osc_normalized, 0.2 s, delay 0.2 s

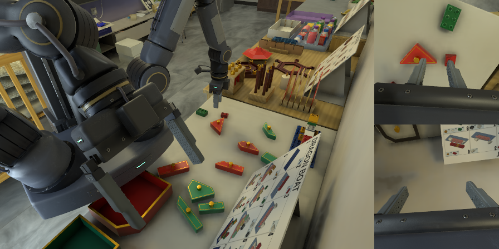R 494 -52 437, 63 12 -77, -19 98 0, 110. L 82 518 100, 0 0 -100, -44 90 0, 39. Base. Camera 662 -159 692, -59 51 -63, 67 74 -3

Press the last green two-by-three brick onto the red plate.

[-0.003, -0.001, 0.001, 0.000, 0.000, 0.000, -1.00, -0.163, -0.032, -0.023, -0.009, 0.006, -0.099, 0.30, 0.000, 0.000, 0.000]
